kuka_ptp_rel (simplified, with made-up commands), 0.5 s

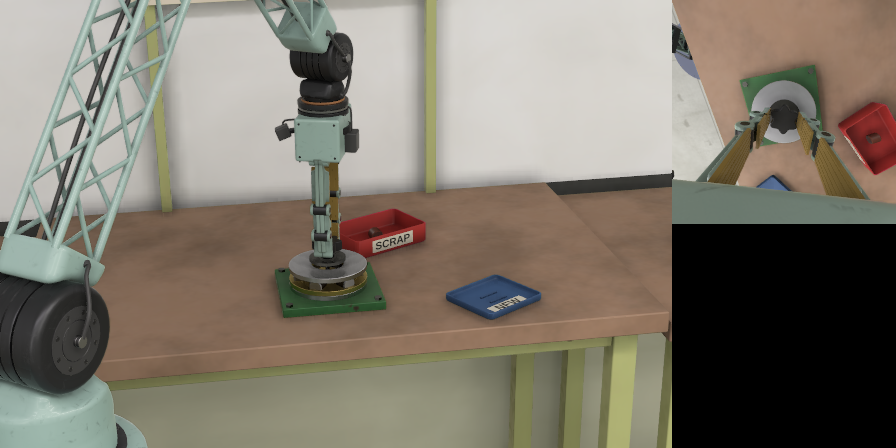R joints -1 33 106 1 41 -109, 762 17 111, 0 1 -100, 94 33 0, 53. Torso joints 226. Base. Camera -859 -988 871, 80 48 -36, 51 -86 -3

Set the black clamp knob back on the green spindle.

PTP_REL {A1 0.10, A2 0.05, A3 -0.08, A4 0.31, A5 0.15, A6 44.09}
GRIP(43.1)
